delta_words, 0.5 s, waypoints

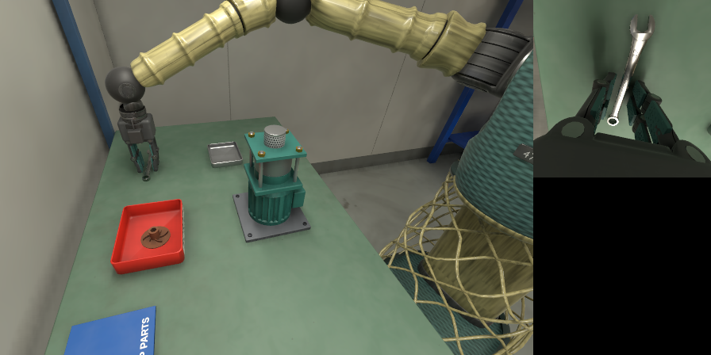R -338 456 640, 0 100 0, 97 0 23, 30. Camera 1234, 3 61 79, 100 -5 0

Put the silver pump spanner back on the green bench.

R up 19 tipaway 0 open 9
